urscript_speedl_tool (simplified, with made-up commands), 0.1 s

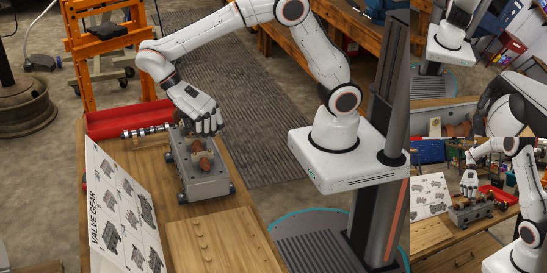R -52 807 1195, 0 100 1, 90 0 -43, 2, tips 25 50 155, 26 84 157, 9 62 105, -14 57 94, -31 55 84. Base. Camera 958, -3 56 83, 100 5 0

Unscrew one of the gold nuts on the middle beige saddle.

speedl(in_tool([0.000, 0.000, 0.000, 0.02, -0.03, -0.13]), a=5)
rq_move(255)
set_thumb([-0.001, 0.029, 0.000])
set_index([-0.002, -0.033, 0.000])
set_middle([0.000, 0.000, 0.000])
set_ring([0.000, 0.000, 0.000])
set_little([0.000, 0.000, 0.000])
set_base([0.000, 0.000, 0.00])
